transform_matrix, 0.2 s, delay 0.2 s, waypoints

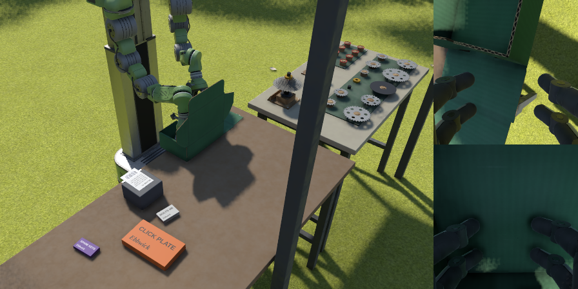R 558 -275 799, 10 1 -99, -4 100 1, 52, tips 18 -34 146, 18 34 146, -18 34 146, -18 -34 146. L 452 -60 839, 47 -27 -84, -88 -22 -42, 64, tips 19 40 147, 18 -40 147, -18 -40 147, -18 40 147. Base. Camera 1592 -1349 2002, -49 60 -63, 77 64 1
right matrix: -0.994 -0.037 0.101 0.558 -0.036 0.999 0.009 -0.275 -0.101 0.005 -0.995 0.799; gripper: 0.052; thumb: 0.018 -0.034 0.146; index: 0.018 0.034 0.146; middle: -0.018 0.034 0.146; ring: -0.018 -0.034 0.146
left matrix: 0.068 -0.882 0.466 0.452 -0.936 -0.218 -0.275 -0.060 0.344 -0.418 -0.841 0.839; gripper: 0.064; thumb: 0.019 0.040 0.147; index: 0.018 -0.040 0.147; middle: -0.018 -0.040 0.147; ring: -0.018 0.040 0.147
base: 0.000 0.000 0.000

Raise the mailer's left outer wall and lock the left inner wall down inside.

right matrix: -0.994 -0.028 0.105 0.557 -0.027 1.000 0.003 -0.273 -0.105 0.000 -0.994 0.781; gripper: 0.068; thumb: 0.019 -0.038 0.147; index: 0.018 0.044 0.149; ring: -0.018 -0.033 0.146
left matrix: 0.083 -0.760 0.645 0.414 -0.963 -0.227 -0.144 -0.014 0.256 -0.609 -0.751 0.809; gripper: 0.078; thumb: 0.019 0.048 0.147; index: 0.018 -0.048 0.147; middle: -0.018 -0.048 0.147; ring: -0.018 0.048 0.147
